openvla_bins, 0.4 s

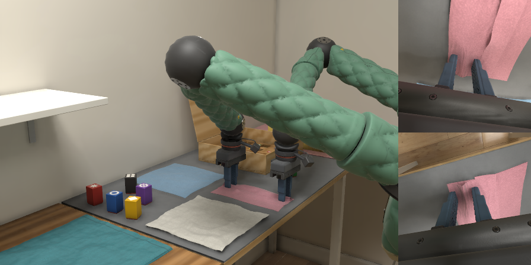R 266 197 1425, 1 97 25, -62 20 -76, 25. L 107 169 1541, 1 97 25, -62 20 -76, 25. Base. Camera 564, -1 -97 -25

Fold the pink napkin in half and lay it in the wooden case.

126 129 125 127 128 128 35 126 129 125 128 128 128 36 128 128 128
